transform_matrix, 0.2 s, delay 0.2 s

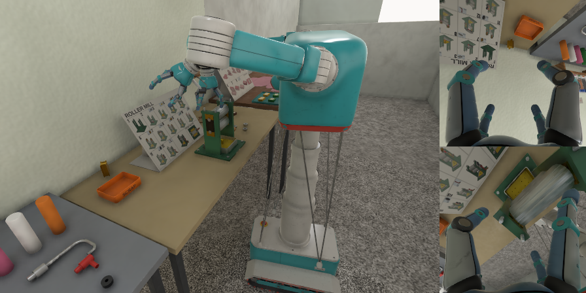R 429 36 266, 1 0 -100, -98 21 -1, 102, tips 0 -58 123, 92 0 112, 0 57 124, -96 0 109. L 523 241 381, 76 13 -63, -56 62 -55, 103, tips 0 59 123, 59 0 123, 0 -58 124, -59 0 123. Base. Camera 98 994 619, 26 -83 -49, -96 -26 -6
right matrix: -0.213 -0.977 0.008 0.429 -0.977 0.213 0.002 0.036 -0.004 -0.008 -1.000 0.266; gripper: 0.102; thumb: 0.000 -0.058 0.123; index: 0.092 0.000 0.112; middle: 0.000 0.057 0.124; ring: -0.096 0.000 0.109
left matrix: -0.322 -0.562 0.762 0.523 -0.774 0.620 0.131 0.241 -0.546 -0.547 -0.634 0.381; gripper: 0.103; thumb: 0.000 0.059 0.123; index: 0.059 0.000 0.123; middle: 0.000 -0.058 0.124; ring: -0.059 0.000 0.123
base: 0.000 0.000 0.000

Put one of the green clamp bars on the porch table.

right matrix: -0.212 -0.977 0.008 0.430 -0.977 0.213 0.003 0.037 -0.005 -0.008 -1.000 0.249; gripper: 0.094; thumb: 0.000 -0.054 0.123; index: 0.096 0.000 0.109; middle: 0.000 0.052 0.124; ring: -0.095 0.000 0.110
left gripper: 0.104; index: 0.059 0.000 0.124; ring: -0.059 0.000 0.124
